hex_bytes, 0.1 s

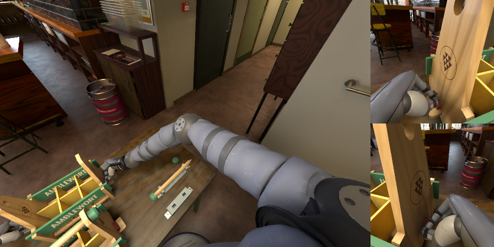R -386 657 285, -45 79 -42, -68 0 73, 0, tips 21 30 124, 19 38 118, 7 44 63, -10 42 56, -22 41 51. L -586 658 97, 45 78 43, 68 1 -73, 0, tips 15 -45 123, 21 -52 126, 6 -45 63, -10 -43 56, -22 -42 51. Base. Camera 723, 0 71 70, 100 1 0

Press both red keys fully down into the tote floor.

82880D7A9800800800FFF8008008008008008008008008008008008008008008008177F5787800800800FFF8008008008008008008008008008008008008008008008018007FD
